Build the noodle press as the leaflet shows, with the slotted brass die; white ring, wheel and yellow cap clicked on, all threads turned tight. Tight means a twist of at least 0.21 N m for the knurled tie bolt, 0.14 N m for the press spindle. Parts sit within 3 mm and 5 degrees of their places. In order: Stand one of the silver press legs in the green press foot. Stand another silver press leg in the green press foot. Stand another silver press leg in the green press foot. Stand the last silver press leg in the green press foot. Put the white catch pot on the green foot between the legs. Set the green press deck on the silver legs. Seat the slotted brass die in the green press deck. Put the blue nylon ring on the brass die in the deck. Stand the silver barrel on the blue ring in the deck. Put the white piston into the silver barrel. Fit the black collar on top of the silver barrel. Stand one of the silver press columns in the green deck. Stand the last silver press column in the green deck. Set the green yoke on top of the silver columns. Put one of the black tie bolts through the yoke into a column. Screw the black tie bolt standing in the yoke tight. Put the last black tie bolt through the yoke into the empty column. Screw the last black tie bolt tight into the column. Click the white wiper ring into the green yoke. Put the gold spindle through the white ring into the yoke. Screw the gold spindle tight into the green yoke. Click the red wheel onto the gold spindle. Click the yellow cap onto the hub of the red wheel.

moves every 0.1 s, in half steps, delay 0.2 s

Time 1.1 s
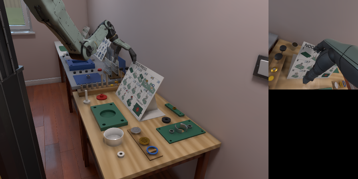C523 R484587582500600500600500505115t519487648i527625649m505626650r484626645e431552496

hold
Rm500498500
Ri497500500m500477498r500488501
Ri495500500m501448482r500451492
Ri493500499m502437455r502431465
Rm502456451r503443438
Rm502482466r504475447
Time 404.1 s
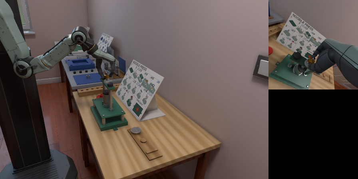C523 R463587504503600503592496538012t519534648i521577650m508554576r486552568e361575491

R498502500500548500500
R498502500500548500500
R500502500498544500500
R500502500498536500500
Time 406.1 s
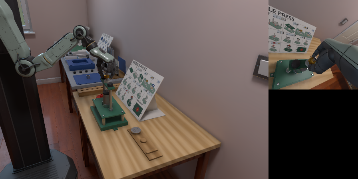C523 R463588504500600500598500482016t519531649i521580650m508552583r487549574e360575496

Rt500501500i500499500
Rt501507499i501495499m500500499r500500499
Rt501512497i502490497m500500496r500500496
Rt501515497i502487496
Rm500500496r500500496
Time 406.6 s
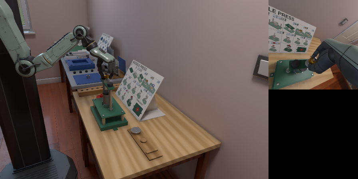C523 R463588504500600500598500482013t520532649i521577650m508553588r487549578e360575496

Rt501514497i502486496m500500496r500500497
Rm500500496r500500497
Rm500500496r500501497
hold
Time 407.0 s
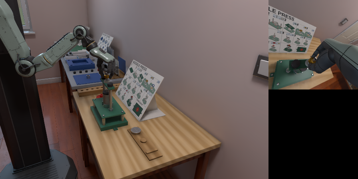C523 R463588504500600500598500482012t520533649i521576650m508553583r487549573e360575496

Rm500500496r500501497
hold
Rm500501497r500501497
hold
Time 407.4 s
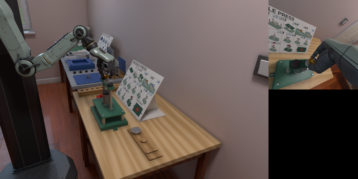C523 R463588504500600500598500482012t520533649i521576650m508553578r486550570e360575496

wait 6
Rt501507498i501493498m500500501r500500501
Rt500496500i500504500m500500503r500499502
Rt498496500i502505500m500500504r500499503
Rt492498500i508502500r500499503
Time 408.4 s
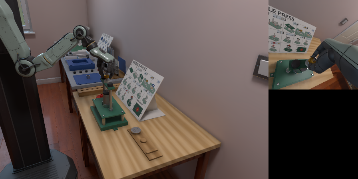C523 R463588504500600500598500482015t520532649i521577650m508554578r486550569e360575496

R500500500t485503500i514497500m500500502r500500503
Rt483508500i515492500m500500502
Rt489510500i510491500m500500502r500500502
Rt499511500i502490499m500500502
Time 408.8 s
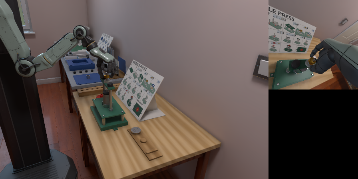C523 R463588504500600500598500482013t505533649i536576650m508554581r486550572e360575496

R500500500t508513499i494487497
Rt512514499i492486496m500500501r500500501
Rt513508500i493490497
Rt513508499i494491496m500500501
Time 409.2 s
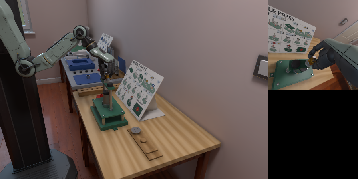C523 R463588504500600500598500482000t503541649i537567650m508554583r486550574e360575496

Rt514508499i493491496
Rt514509497i493491495
Rt515510497i492490495r500500501
Rt515512496i492489495
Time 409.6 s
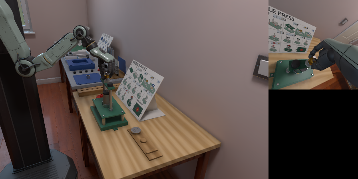C523 R463588504500600500598500482005t506538649i534570650m508554584r486550574e360575496

Rt515514496i493488495
Rt513516496i495487496
Rt511517495
Rt504500499i498502500m500500501
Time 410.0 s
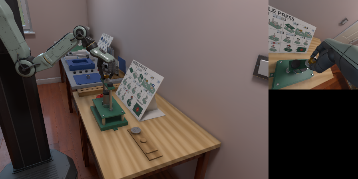C523 R464588504500600500598500482013t517533649i522575650m508554584r486550575e360575496

Rt502496499i499505500
Rt501496500
R500500502t496498500i505503500
Rt487502500i512499500
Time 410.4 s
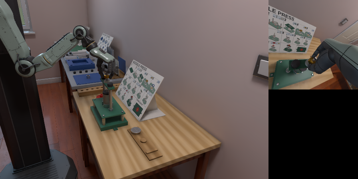C523 R463588504500600500598500482018t521530649i520580650m508554585r486550575e360575496

Rt482507500i517493500
Rt484510500i515491500
Rt494510500i506490499
Rt505512499i497488497
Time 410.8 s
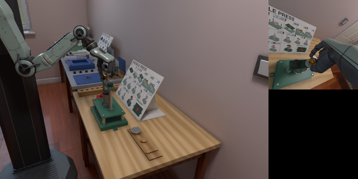C523 R463588504500600500598500482011t502534649i538575651m508554585r486550575e360575496

Rt511514499i491486496
Rt513509500
Rt513508500i494491497
Rt513509499i494491496
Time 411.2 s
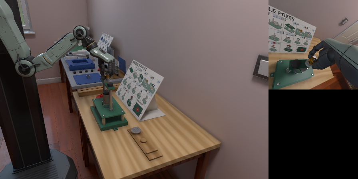C523 R463588504500600500598500482001t503540649i536568650m508554585r486550575e360575496

Rt514509498i493491496
Rt514510497i492490495
Rt515511496i492490495
Rt515513496i493489495
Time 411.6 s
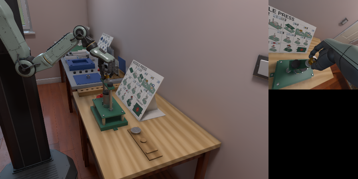C523 R463588504500600500598500482008t508536649i531572650m508554585r486550575e360575496

Rt514515495i494487495
Rt512517496i497486496
Rt505500499i497501500
Rt502498499i499504500
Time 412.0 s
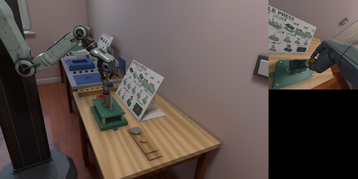C523 R464588504500600500598500482013t519532649i521575650m508554585r486550575e359575496

Rt501496500i499505500
Rt498497500i502503500
Rt490500500i509500500
Rt483505500i516495500
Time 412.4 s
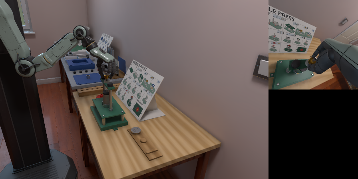C523 R463588504500600500598500482019t521529649i521580650m508554585r486550575e360575496

Rt482509500i516492500
Rt490510500i510491500
Rt501512499i500490498
Rt509514499i493487496
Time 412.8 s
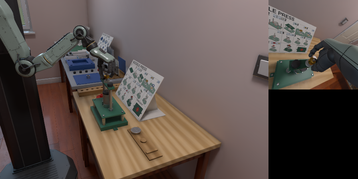C523 R463588504500600500598500482008t501536649i540573650m508554585r486550575e360575496

Rt512513498i492486495
R500500500t513508500i494490497
Rt513507499i494491496
Rt514508499i493491496
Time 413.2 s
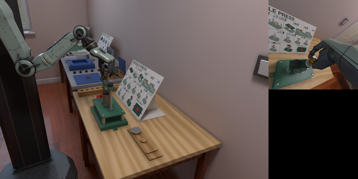C523 R463588504500600500598500482001t504541649i537568650m508554585r486550575e360575496

Rt515509497i492490495
Rt515511497i492490496
Rt514512496i492489495
Rt513514496i493488496
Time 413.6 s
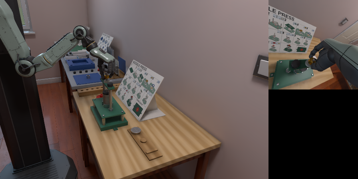C523 R464588504500600500598500482009t511535649i531573650m508554585r486550575e360575496

Rt512516495
hold
Rt503499500i498502500
Rt501495500i498505500
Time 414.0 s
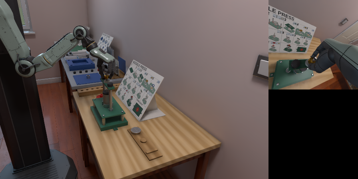C523 R463588504500600500598500482012t520533649i522576650m508554585r486550575e359575496

R500500502t500496500i499505500
Rt494498500i506503500
Rt486503500i514498500
Rt481508500i517492500
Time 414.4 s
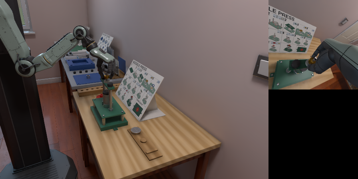C523 R463588504500600500598500482019t519529649i522581650m508554585r486550575e359575496

Rt486510499i513490499
Rt496511499i504490498
Rt506512499i495488497
Rt511514499i491486496
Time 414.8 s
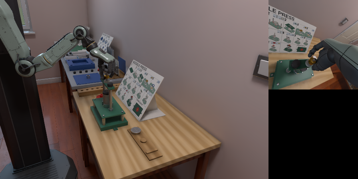C523 R463588504500600500598500482006t501537649i540572650m508554585r486550575e359575496

Rt512507500i493490497
Rt513507500i495491497
Rt513508499i494491496
Rt514509498i493491496
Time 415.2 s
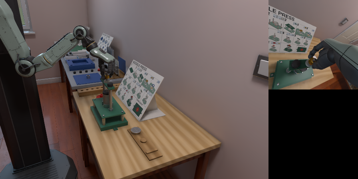C523 R463588504500600500598500482002t505540649i536568650m508554585r486550575e360575496

Rt514510497i492491495
Rt514511496i492490495
Rt514513495i493489495
Rt513515496i494487496
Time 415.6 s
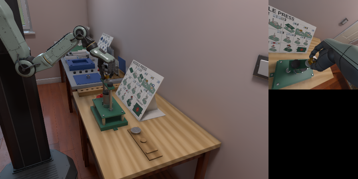C523 R463588504500600500598500482010t511535649i529573650m508554585r486550575e359575496

Rt511516496
Rt504500499i497502500
Rt502497499i499504500
Rt501496500i499505500
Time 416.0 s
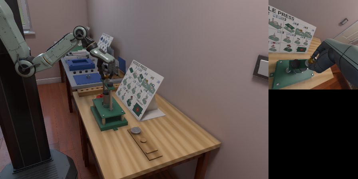C523 R463588504500600500598500482013t520532649i521576650m508554585r486550575e359575496

R500500500t496497500i503503500
Rt489500500i511500500
Rt483506500i517495500
Rt483510500i515491500
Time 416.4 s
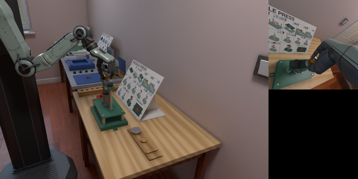C523 R463588504500600500598500482019t516529649i525580650m508554585r486550575e359575496

Rt492510500i508491499
Rt502512499i498489498
Rt511514499i493486496
Rt511513498i492487496
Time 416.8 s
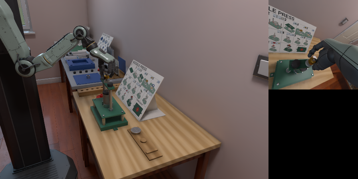C523 R463588504500600500598500482002t502540649i539569649m508554585r486550575e359575496

Rt513508500i494490497
Rt513507499i493491496
Rt514508499i493491496
Rt514509497i492491495
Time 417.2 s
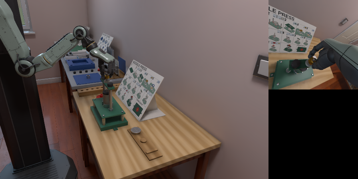C523 R463588504500600500598500482003t505539649i536569650m508554585r486550575e359575496

Rt514511496i492490495
Rt515512496i493489495
Rt514514496i494488496
Rt512516496i496487496
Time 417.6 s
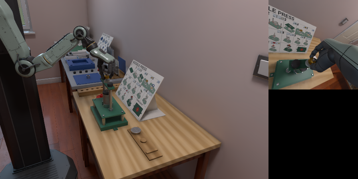C523 R464589504500600500598500482011t513534649i527574650m508554585r486550575e359575496

Rt510517495
Rt503498499i498503500
Rt502495499i499506500
R500500502t499496500i501505500
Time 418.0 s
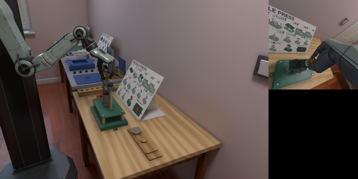C523 R463589504500600500598500482013t521532649i521576650m508554585r486550575e359575496

Rt491499500i507502500
Rt484504500i514496500
Rt482509500i517492500
Rt488510500i511491500
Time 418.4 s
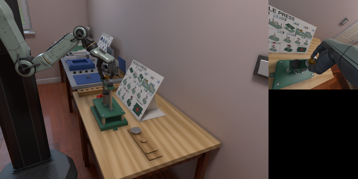C523 R463589504500600500598500482018t512530649i529580650m508554585r486550575e359575496

Rt498511500i502490499
Rt508513499i494487497
Rt512514498i492486495
Rt513508500i494490497
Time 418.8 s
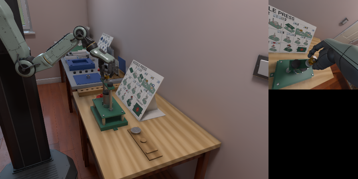C523 R463589504500600500598500482001t502541649i538568650m508554585r486550575e359575496

Rt513508499i494491496
Rt514508499i493491496
Rt514509497i492491495
Rt514510497i492490495
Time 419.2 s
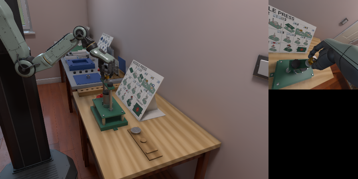C523 R463589504500600500598500482004t506539649i535570650m508554585r486550575e359575496

Rt515512496i493489495
Rt514514496i493488496
Rt513515496
Rt511516496
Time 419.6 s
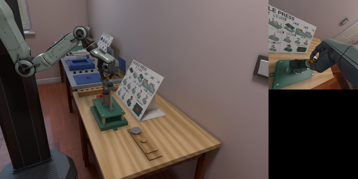C523 R464589504500600500598500482012t514533649i526574650m508554585r486550575e359575496

Rt504499500i498502500
Rt502496500i498505500
Rt501496499
R500500500t495498499i504503499
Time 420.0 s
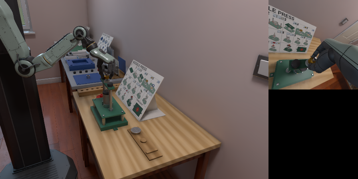C523 R463589504500600500598500482016t521531649i521578650m508554585r486550575e359575496

Rt487502500i512499500
Rt482507500i517494500
Rt484510500i515491500
Rt494510500i506490499
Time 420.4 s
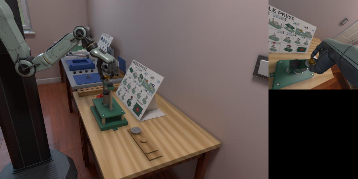C523 R463589504500600500598500482015t508531649i533578650m508554585r486550575e359575496

Rt505512500i497488498
Rt512514499i492486496
Rt514509500i493490497
Rt513508499
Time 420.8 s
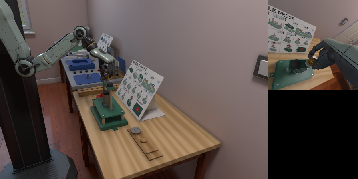C523 R463589504500600500598500482000t503541649i538567650m508554585r486550575e359575496

Rt513508498i493491496
Rt513509497i493490495
Rt514510497i492490495
Rt514512496i492490495
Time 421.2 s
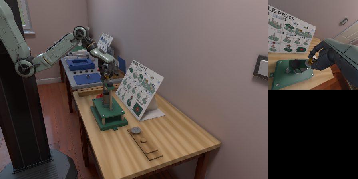C523 R464589504500600500598500482006t507537649i534570650m508554585r486550575e359575496

Rt515513496i493489495
Rt513515496i494488496
Rt512516496
Rt505500499i497502500
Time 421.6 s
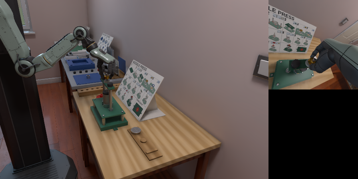C523 R464589504500600500598500482012t516533649i524575650m508554585r486550575e359575496

Rt503498499i499504500
Rt501496500i499505500
R500500500t497497500i502503500
Rt489500500i509501500
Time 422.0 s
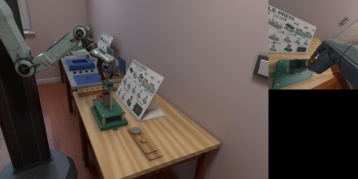C523 R463589504500600500598500482016t521531649i521578650m508554585r486550575e359575496

Rt483505500i516495500
Rt482509500i516491500
Rt490510500i509491500
Rt501511499i500490498
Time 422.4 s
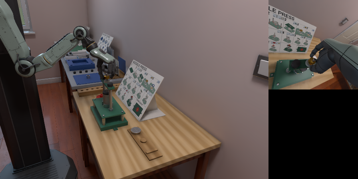C523 R463589504500600500598500482013t504533649i537576650m508554585r486550575e359575496

Rt510514499i494487496
R500500500t512514498i492486495
Rt513508500i494490497
Ri493491497
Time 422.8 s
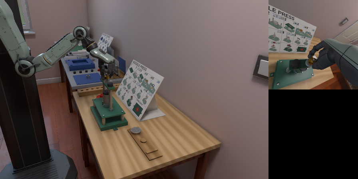C523 R463589504500600500598500482000t503542649i537568649m508554585r486550575e359575496

Rt514508499i493491496
Rt514509497i492490495
Rt515510496i492490495
Rt515512496i492489495
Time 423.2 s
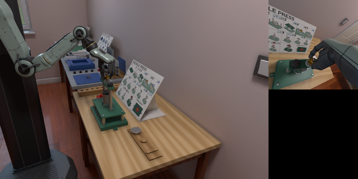C523 R463589504500600500598500482006t507537649i533571650m508554585r486550575e359575496

Rt515514496i494488496
Rt513516496i496487496
Rt511517495
Rt504499500i498503500
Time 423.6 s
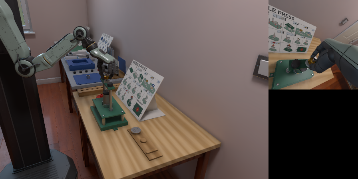C523 R463589504500600500598500482013t518533649i523575650m508554585r486550575e359575496

Rt502496500i499505500
R500500502t500496500
Rt493498499i506502499
Rt485503500i513498500
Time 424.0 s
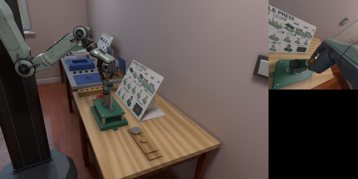C523 R463589504500600500598500482018t521529649i521579650m508554585r486550575e359575496

Rt482508500i517493500
Rt487510500i513491500
Rt496511499i504490499
Rt506513499i495488497
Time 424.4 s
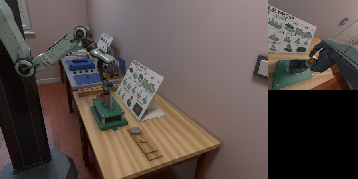C523 R463589504500600500598500482009t502535649i539574650m508554585r486550575e359575496

Rt511514499i491486496
Rt513509500i493490497
Ri494491497
Rt513508499i494491496
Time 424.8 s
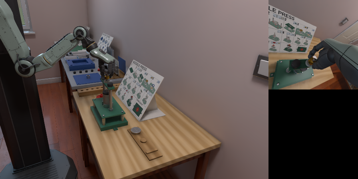C523 R463589504500600500598500482001t504541649i536568650m508554585r486550575e359575496

Rt514509497i493491495
Rt515510497i493490495
Rt515512496i493489495
Rt514514496i493488496
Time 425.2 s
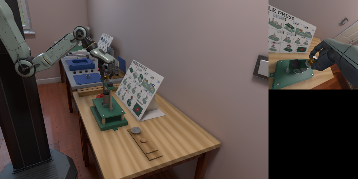C523 R464589504500600500598500482008t509536649i531572650m508554585r486550575e359575496

Rt513515495i494487495
Rt512517495
Rt505500499i498502500
Rt503497499i500505500
